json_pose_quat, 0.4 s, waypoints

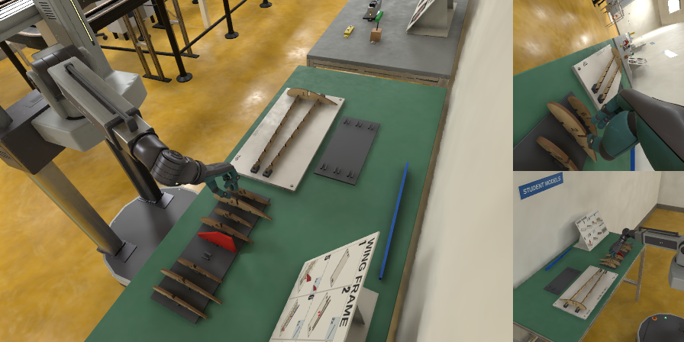R 621 -70 69, 42 -3 -91, 7 100 0, 17, tips 15 32 122, 23 63 123, 6 64 123, -9 31 78, -18 32 70. Base. Camera 1014 -538 794, -36 57 -74, 90 41 -12
{"arm": {"position": [0.621, -0.070, 0.069], "rotation": [0.217, 0.032, 0.976, -0.008], "gripper": 0.017, "thumb": [0.015, 0.032, 0.122], "index": [0.023, 0.063, 0.123], "middle": [0.006, 0.064, 0.123], "ring": [-0.009, 0.031, 0.078], "little": [-0.018, 0.032, 0.070]}, "base": [0.000, 0.000, 0.000]}

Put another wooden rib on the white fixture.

{"arm": {"position": [0.620, -0.070, 0.028], "rotation": [0.213, 0.031, 0.976, -0.010], "thumb": [0.015, 0.031, 0.122], "index": [0.024, 0.063, 0.123], "little": [-0.018, 0.032, 0.071]}}
